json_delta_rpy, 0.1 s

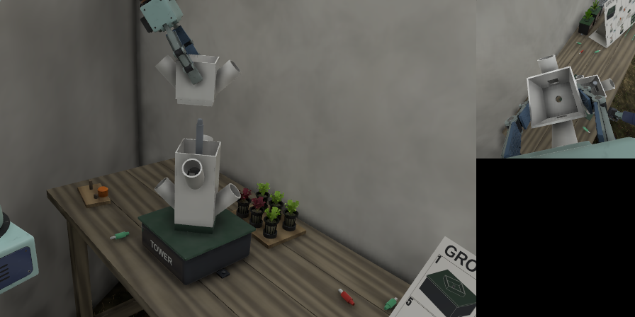R 566 -58 431, 30 -45 -84, -84 -54 -1, 89. Base. Camera -216 -713 653, 76 51 -40, 58 -81 7

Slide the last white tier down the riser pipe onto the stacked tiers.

{"arm": {"position": {"x": -0.4, "y": -0.6, "z": 0.9}, "grip": 0.59}}
